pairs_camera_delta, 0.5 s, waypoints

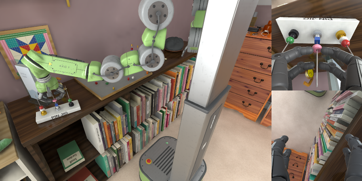R 481 -302 1270, 3 83 55, -93 -18 32, 126, tips 18 -74 147, 18 74 147, -18 74 147, -18 -74 147. L -439 38 790, -14 62 77, -88 29 -38, 14, tips 18 15 131, 18 -15 131, -18 -12 129, -18 12 130. Base. Camera 549, -3 -83 -55

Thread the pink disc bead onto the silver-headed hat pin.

R: position x=+0 y=+0 z=+0 | L: position x=+1 y=+16 z=+10 rotation rx=-0.1 ry=-0.2 rz=+0.1 grip=+3 thumb thumb_x=+0 thumb_y=+2 thumb_z=+0 index index_x=+0 index_y=-2 index_z=+0 middle middle_x=+0 middle_y=-2 middle_z=+0 ring ring_x=+0 ring_y=+2 ring_z=+0 | base forward=+0 left=+0 turn_left=+0.0
